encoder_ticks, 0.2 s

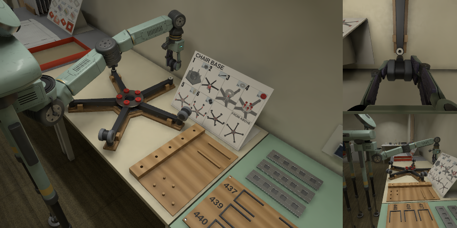R joints -17 105 87 34 84 104 163, 911 -6 139, 0 0 -100, 1 100 0, 52. Torso joints 532. Base. Camera 38 -827 828, 55 51 -66, 71 -70 6
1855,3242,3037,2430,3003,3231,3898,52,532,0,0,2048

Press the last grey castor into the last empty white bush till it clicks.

1852,3241,3036,2437,3002,3231,3894,43,532,0,0,2048
